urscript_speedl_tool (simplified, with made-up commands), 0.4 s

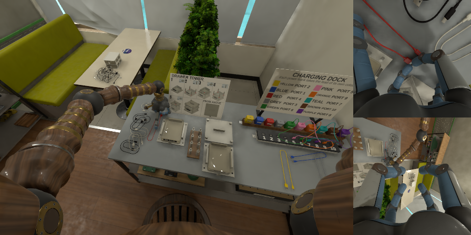R 127 75 506, -71 71 0, -50 -50 71, 56, tips 0 -38 179, 38 0 179, 0 38 179, -38 0 179. L -117 881 668, 0 100 0, -97 0 24, 5, tips 0 12 163, 139 0 164, 0 -13 163, -136 0 166. Base. Head 0 54. Camera 886, 0 81 58, 100 0 0

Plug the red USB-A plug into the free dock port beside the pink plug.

right: speedl(in_tool([0.000, 0.000, 0.000, 0.00, 0.00, 0.00]), a=5)
right: rq_move(181)
right: set_thumb([0.000, 0.000, 0.000])
right: set_index([0.000, 0.000, 0.000])
right: set_middle([0.000, 0.000, 0.000])
right: set_ring([0.000, 0.000, 0.000])
left: speedl(in_tool([0.000, 0.001, -0.036, 0.00, 0.00, 0.00]), a=5)
left: rq_move(255)
left: set_thumb([0.000, -0.003, 0.000])
left: set_index([-0.025, 0.000, 0.016])
left: set_middle([-0.001, 0.003, -0.001])
left: set_ring([0.017, 0.000, 0.013])
set_base([0.000, 0.000, 0.000])
set_head([0.00, 0.00])
